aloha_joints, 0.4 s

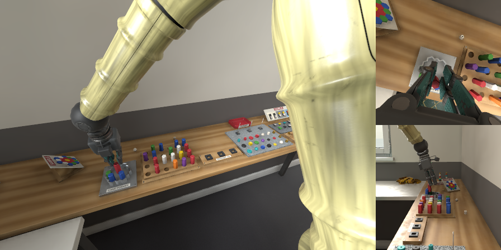R joints 152 -5 48 113 -47 -39 71, 584 184 109, 29 4 -96, 14 -99 0, 17. Torso joints 461. Camera 138 -17 511, 83 -16 -53, -19 -98 0
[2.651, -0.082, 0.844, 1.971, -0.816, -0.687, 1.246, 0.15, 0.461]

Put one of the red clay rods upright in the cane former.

[2.631, -0.114, 0.816, 1.991, -0.853, -0.627, 1.288, 0.12, 0.461]
